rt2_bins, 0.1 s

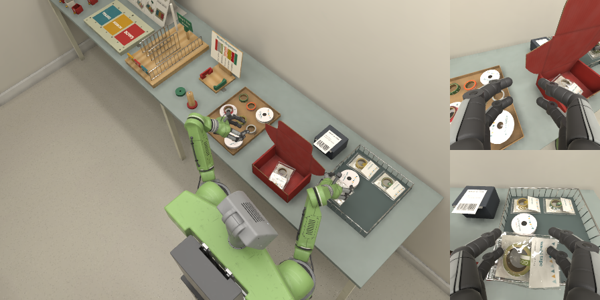R 591 -9 129, 74 5 -67, 7 -100 0, 78, tips 18 -46 146, 18 47 146, -18 46 147, -18 -46 146. L 461 460 206, 74 -35 -57, -43 -90 1, 42, tips 18 29 147, 18 -29 146, -18 -29 146, -18 29 146. Base. Camera -215 -376 1789, 29 44 -85, 74 -67 -9

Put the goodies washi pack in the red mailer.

0 128 128 128 128 128 128 99 128 128 128 128 128 128 128 128 128 128 128 128 128 128 128 128 128 128 171 128 128 128 128 128 128 128 128 128 128 128 128 128 128 128
